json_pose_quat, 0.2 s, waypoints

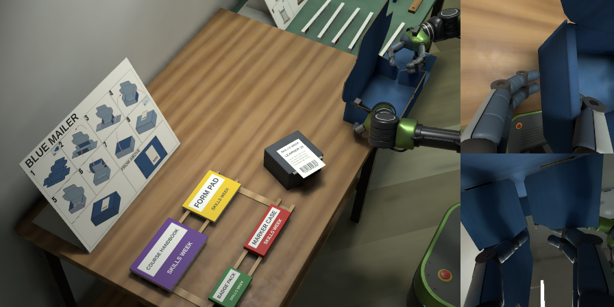R 516 -76 82, -2 99 -11, -99 -1 14, 33, tips 0 -24 145, 12 27 147, -12 24 146. L 529 158 23, 47 -31 -82, -11 -95 29, 16, tips 0 30 143, 12 -5 146, -12 -2 144. Base. Camera 159 1466 1444, 34 -55 -76, -85 -53 0
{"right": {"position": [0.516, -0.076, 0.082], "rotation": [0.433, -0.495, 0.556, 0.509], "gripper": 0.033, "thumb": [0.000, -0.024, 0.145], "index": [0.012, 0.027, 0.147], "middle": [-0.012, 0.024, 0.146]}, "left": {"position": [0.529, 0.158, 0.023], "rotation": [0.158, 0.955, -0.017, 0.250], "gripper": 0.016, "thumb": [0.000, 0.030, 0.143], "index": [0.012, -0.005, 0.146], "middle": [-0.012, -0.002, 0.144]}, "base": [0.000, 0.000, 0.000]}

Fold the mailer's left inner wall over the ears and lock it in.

{"right": {"position": [0.514, -0.074, 0.076], "rotation": [0.432, -0.495, 0.555, 0.510], "gripper": 0.034, "thumb": [0.000, -0.025, 0.145], "index": [0.012, 0.026, 0.146]}, "left": {"position": [0.529, 0.160, 0.016], "rotation": [0.151, 0.954, -0.024, 0.258], "gripper": 0.001, "thumb": [0.000, 0.019, 0.142], "index": [0.012, -0.004, 0.146], "middle": [-0.012, -0.001, 0.144]}}
